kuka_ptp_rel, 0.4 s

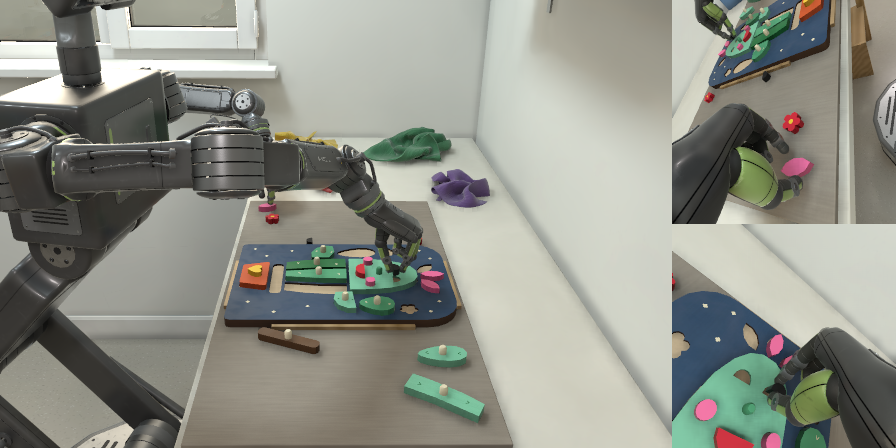R joints 98 4 -112 81 64 -57 78, 556 73 864, 0 -1 -100, 98 21 0, 2, tips 16 33 125, 17 56 126, 6 45 63, -10 43 55, -22 42 51. L joints 106 132 -113 134 102 -62 -48, 210 376 849, 1 -2 -100, -69 72 -2, 16, tips 15 -25 125, 15 -69 125, 6 -43 74, -10 -40 66, -22 -40 59. Torso joints 355. Base. Camera 646 -957 1433, -18 89 -43, 98 20 1

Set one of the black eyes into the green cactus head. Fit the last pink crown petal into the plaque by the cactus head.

R: GRIP(0.0)
L: PTP_REL {A1 0.00, A2 -0.10, A3 -0.21, A4 -0.22, A5 -0.03, A6 0.14, A7 -0.18}
L: GRIP(16.7)
